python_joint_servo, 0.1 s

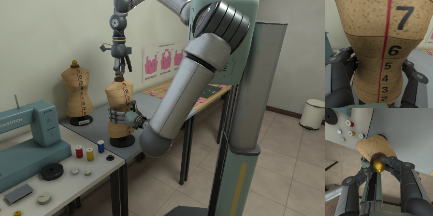R joints 124 38 -122 124 -68 17 -92, 444 -187 382, -1 0 -100, -11 -99 0, 17, tips 0 -17 144, 23 11 144, 0 18 147, -23 88 140. L joints 27 13 -104 84 54 -9 123, 443 -181 186, 74 -67 -4, -67 -74 0, 100, tips 0 62 146, 23 -60 147, 0 -55 148, -23 -60 147. Torso joints 860. Base. Camera 183 822 674, 4 -91 -41, -100 -7 5
right.servo_j([2.166, 0.667, -2.122, 2.157, -1.188, 0.296, -1.608])
right.gripper.move(0.017)
right.move_thumb(0.000, -0.017, 0.144)
right.move_index(0.023, 0.011, 0.144)
right.move_middle(0.000, 0.018, 0.147)
right.move_ring(-0.023, 0.088, 0.140)
left.servo_j([0.472, 0.220, -1.816, 1.464, 0.945, -0.149, 2.144])
left.gripper.move(0.100)
left.move_thumb(0.000, 0.062, 0.146)
left.move_index(0.023, -0.060, 0.147)
left.move_middle(0.000, -0.055, 0.148)
left.move_ring(-0.023, -0.060, 0.147)
torso.move(0.860)
base.move(0.000, 0.000, 0.000)

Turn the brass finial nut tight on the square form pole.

right.servo_j([2.140, 0.675, -2.087, 2.150, -1.214, 0.292, -1.243])
right.gripper.move(0.002)
right.move_thumb(0.000, 0.011, 0.129)
right.move_index(0.023, -0.006, 0.136)
right.move_middle(0.000, -0.010, 0.134)
right.move_ring(-0.023, 0.084, 0.142)
left.servo_j([0.469, 0.219, -1.816, 1.458, 0.947, -0.145, 2.147])
left.gripper.move(0.085)
left.move_thumb(0.000, 0.027, 0.145)
left.move_index(0.023, -0.040, 0.149)
left.move_middle(0.000, -0.041, 0.148)
left.move_ring(-0.023, -0.039, 0.148)
torso.move(0.861)
